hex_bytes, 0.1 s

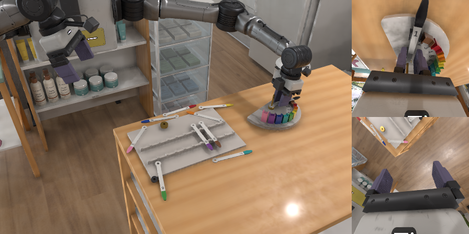R -242 432 725, 34 94 -2, -14 3 -99, 94. L 376 727 976, -11 99 -5, 42 0 -91, 20. Base. Camera 768, 0 64 77, 100 0 0

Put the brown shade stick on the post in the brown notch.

8008008008008008000007F88007C1800800800B93800800800
